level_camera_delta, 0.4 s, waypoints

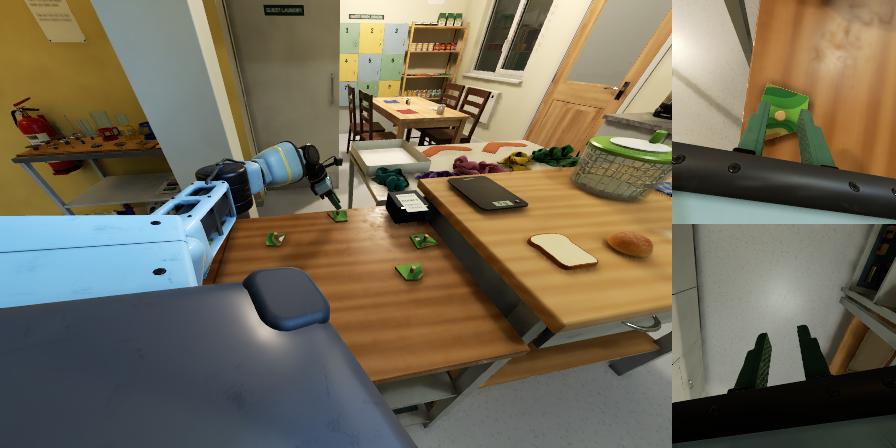R 427 273 -237, 0 100 0, -56 0 83, 30. L 5 452 704, 50 87 4, 10 -1 -100, 30. Base. Head 56 38. Camera 513, 0 61 79, 100 0 0

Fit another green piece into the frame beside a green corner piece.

R500500500500500500500 L502502501500500500500 B500500500 E500500
